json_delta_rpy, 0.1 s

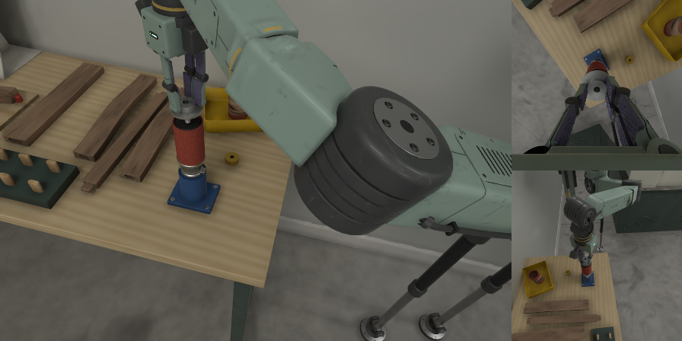R 738 -267 276, 0 0 -100, -74 -68 0, 30. Base. Camera 691 218 625, -12 -66 -74, -99 10 8

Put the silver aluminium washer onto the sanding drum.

{"arm": {"position": {"x": 0.0, "y": 0.0, "z": -3.1}, "grip": 0.00}}
